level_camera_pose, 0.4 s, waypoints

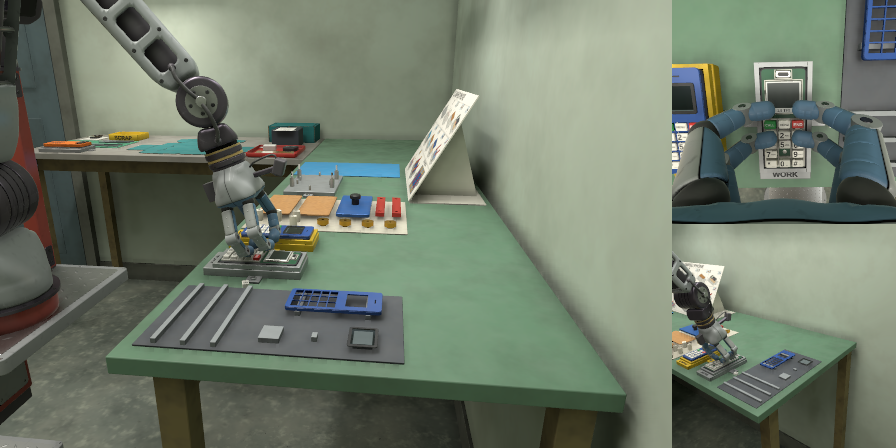R -120 286 746, 33 94 -4, -11 0 -99, 16, tips 18 -16 130, 18 16 130, -18 16 131, -18 -16 130. Base. Camera 1141, 0 31 95, 100 0 0
R470571436533594496489500401016t500500500i500500500m500500500r500500500 B500500500

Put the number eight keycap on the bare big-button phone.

R470568436531595502505500400016t500501500i500499500
